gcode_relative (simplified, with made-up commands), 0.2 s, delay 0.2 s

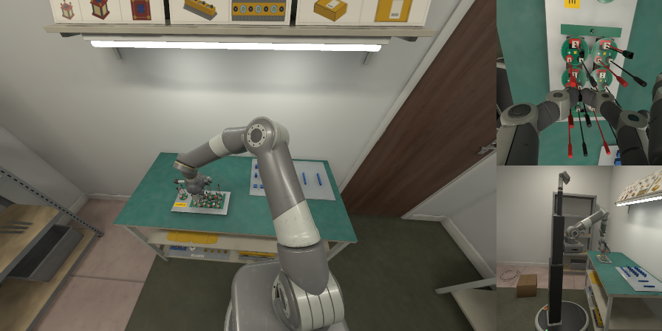R 567 338 129, 11 -2 -99, 97 -19 11, 0, tips 0 -11 174, 30 104 173, 0 10 177, -30 95 176. Base. Head -7 46. Camera 19 146 896, 69 -9 -72, -12 -99 0

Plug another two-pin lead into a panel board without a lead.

G91 G1 X-0.1 Y0.1 Z1.9
M100 (thumb) 0.0 -4.7 2.9
M100 (middle) 0.0 7.0 5.3
